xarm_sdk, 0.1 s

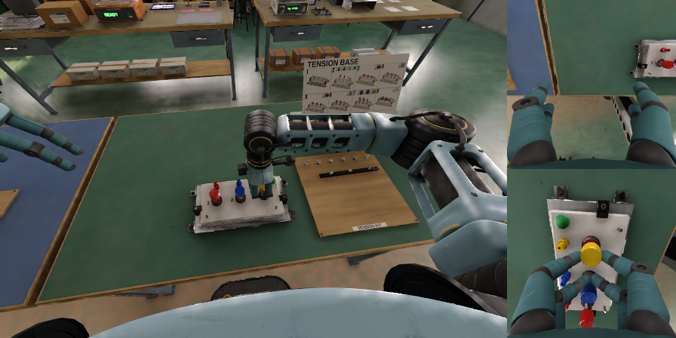R 388 -57 95, -1 0 -100, -100 -7 1, 21, tips 18 -19 130, 19 19 131, -19 6 127, -19 -7 127. L 378 363 310, 0 0 -100, 0 -100 0, 112, tips 19 66 131, 19 -66 131, -19 -66 131, -19 66 131. Base. Camera 125 -6 570, 57 -8 -81, -13 -99 0
right.set_servo_cartesian([388.0, -56.7, 95.1, 179.6, -0.1, -85.7])
right.set_gripper_position(162)
right.move_thumb(18.1, -18.8, 130.1)
right.move_index(18.6, 18.7, 131.1)
right.move_middle(-18.6, 5.6, 127.0)
right.move_ring(-18.6, -6.8, 126.7)
left.set_servo_cartesian([378.2, 363.1, 310.0, 179.9, 0.1, 0.0])
left.set_gripper_position(850)
left.move_thumb(18.6, 66.1, 131.0)
left.move_index(18.6, -66.1, 131.0)
left.move_middle(-18.6, -66.1, 131.0)
left.move_ring(-18.6, 66.1, 131.0)
base.move(0.0, 0.0, 0.0)

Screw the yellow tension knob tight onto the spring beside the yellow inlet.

right.set_servo_cartesian([400.1, -61.3, 95.6, 180.1, -0.2, -120.2])
right.set_gripper_position(47)
right.move_thumb(18.8, -7.1, 126.1)
right.move_index(18.6, -1.1, 123.3)
right.move_middle(-18.6, 0.5, 124.8)
right.move_ring(-18.6, -1.9, 124.5)
left.set_servo_cartesian([378.3, 362.3, 310.3, 180.0, 0.1, 0.0])
